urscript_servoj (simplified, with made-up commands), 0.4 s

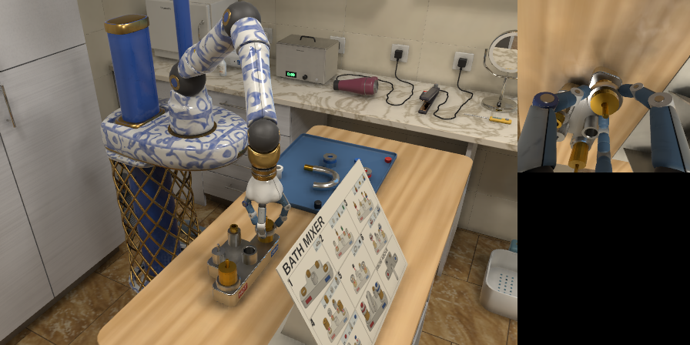R joints 13 45 -29 93 28 49 -44, 486 -272 83, 0 1 -100, 99 -15 0, 49, tips 0 -31 146, 29 17 146, -29 17 146. Torso joints 590. Base. Camera 959 -1096 810, -44 74 -52, 86 50 -2
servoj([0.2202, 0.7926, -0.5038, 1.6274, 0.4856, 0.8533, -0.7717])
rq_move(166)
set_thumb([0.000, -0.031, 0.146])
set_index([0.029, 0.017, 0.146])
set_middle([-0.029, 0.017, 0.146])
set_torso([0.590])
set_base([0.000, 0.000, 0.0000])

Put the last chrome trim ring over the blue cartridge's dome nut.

servoj([0.2281, 0.8116, -0.4920, 1.6293, 0.4946, 0.8309, -0.7789])
rq_move(193)
set_thumb([0.000, -0.019, 0.142])
set_index([0.011, 0.009, 0.140])
set_middle([-0.011, 0.009, 0.140])
set_base([0.000, 0.000, -0.0001])
